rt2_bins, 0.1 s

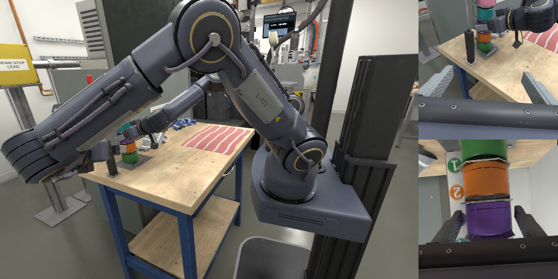R 737 35 954, 90 -13 -41, 15 99 0, 82. L 558 331 1033, 43 -81 -39, -88 -47 0, 110. Base. Camera 121 686 1247, 30 -88 -37, -95 -31 -3

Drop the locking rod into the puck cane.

0 117 130 128 128 128 128 65 130 122 130 132 132 139 12 128 128 128
